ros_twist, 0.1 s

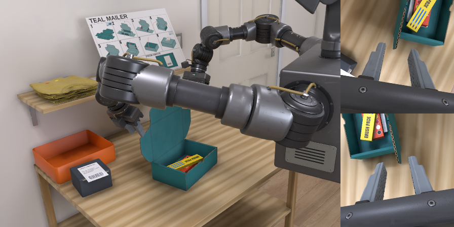R 614 -183 229, -1 50 -86, 100 0 -1, 35. L 615 172 229, -1 -50 -86, -100 0 1, 36. Camera -114 964 714, 55 -75 -37, -82 -57 -6

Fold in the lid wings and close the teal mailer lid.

right_twist: {linear: {x: 0.001, y: 0.058, z: -0.103}, angular: {x: 0.00, y: 0.00, z: 0.00}}
right_gripper: {position: 0.035}
left_twist: {linear: {x: 0.005, y: -0.054, z: -0.102}, angular: {x: 0.00, y: 0.00, z: -0.09}}
left_gripper: {position: 0.036}
